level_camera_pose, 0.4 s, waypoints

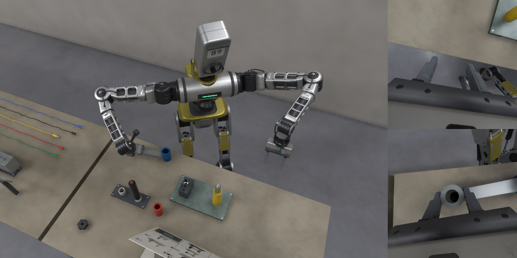R -328 1324 903, 14 82 55, 97 1 -25, 46. L 349 1195 715, -13 94 -32, -92 0 39, 62. Base. Camera 1367, -2 79 61, 100 2 0
R418831476514582555597501475046 L587799429487594468408500539062 B500500500

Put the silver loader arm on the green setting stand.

R427819469524582551590501456036
